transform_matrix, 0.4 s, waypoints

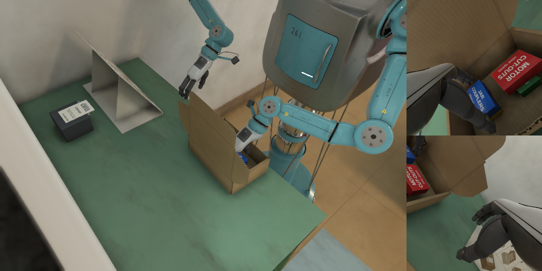R 418 -219 153, 12 -19 -98, 97 21 8, 70, tips 15 4 125, 21 89 126, 4 89 126. L 446 67 60, 0 0 -100, -100 2 0, 95, tips 16 9 124, 21 -101 126, 4 -102 126. Base. Camera 915 481 849, -42 -53 -74, -80 60 2
right matrix: -0.191 0.974 0.119 0.418 0.959 0.210 -0.187 -0.219 -0.208 0.078 -0.975 0.153; gripper: 0.070; thumb: 0.015 0.004 0.125; index: 0.021 0.089 0.126; middle: 0.004 0.089 0.126
left matrix: -0.020 -1.000 0.003 0.446 -1.000 0.020 0.001 0.067 -0.002 -0.003 -1.000 0.060; gripper: 0.095; thumb: 0.016 0.009 0.124; index: 0.021 -0.101 0.126; middle: 0.004 -0.102 0.126
base: 0.000 0.000 0.000

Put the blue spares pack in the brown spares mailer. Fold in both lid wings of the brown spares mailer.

right index: 0.021 0.088 0.126
left matrix: -0.020 -1.000 0.002 0.446 -1.000 0.020 0.003 0.067 -0.003 -0.002 -1.000 0.121; index: 0.021 -0.102 0.126; middle: 0.004 -0.103 0.126
